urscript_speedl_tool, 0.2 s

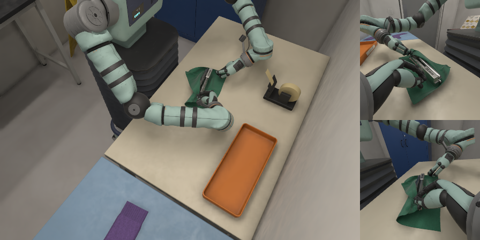R 68 846 626, -64 62 45, 58 0 82, 0, tips 14 43 103, 18 48 105, 4 34 102. L 162 851 768, -59 72 36, 52 0 85, 0, tips 12 -48 101, 21 -45 102, 3 -37 103. Base. Camera 883, -1 85 52, 100 1 0

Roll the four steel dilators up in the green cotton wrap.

speedl(in_tool([0.000, 0.000, 0.000, 0.00, 0.00, 0.00]), a=5) # right
rq_move(255) # right
set_thumb([0.000, 0.000, 0.000]) # right
set_index([0.000, 0.000, 0.000]) # right
set_middle([0.000, 0.000, 0.000]) # right
speedl(in_tool([0.011, 0.005, -0.009, 0.00, -0.11, -0.03]), a=5) # left
rq_move(255) # left
set_thumb([0.000, 0.014, 0.005]) # left
set_index([0.006, -0.007, 0.003]) # left
set_middle([-0.001, -0.012, 0.000]) # left
set_base([0.000, 0.000, 0.00])
